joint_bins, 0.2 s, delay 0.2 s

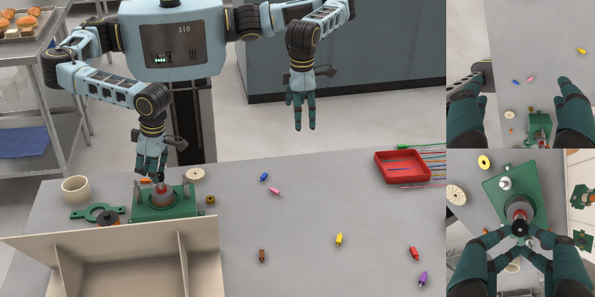R joints 96 16 -97 75 -86 95 -103, 514 -78 160, -5 -16 -99, 95 -32 0, 21, tips 18 -19 130, 19 18 131, -19 5 127, -19 -6 127. L joints 135 74 -124 115 -76 94 38, 409 330 236, 0 0 -100, 100 0 0, 112, tips 19 66 131, 19 -66 131, -19 -66 131, -19 66 131. Torso joints 687. Base. Camera 1477 76 885, -82 3 -57, 8 99 -6

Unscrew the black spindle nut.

128 130 128 132 125 124 95 14 128 128 128 128 128 128 128 128 128 128 128 128 128 128 128 128 128 128 128 255 128 128 128 128 128 128 128 128 128 128 128 128 128 128 128 128
